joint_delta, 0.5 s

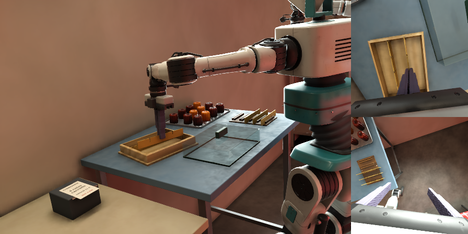R joints 120 54 -101 98 -71 100 -135, 447 -288 256, 0 0 -100, 0 -100 0, 128. L joints 97 86 -104 98 -93 84 -64, 382 520 66, -1 5 -100, -97 -23 0, 2. Torso joints 386. Base. Camera -806 1012 508, 87 -41 -28, -45 -89 -10

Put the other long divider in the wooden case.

L486507495490514468485498 B500500500
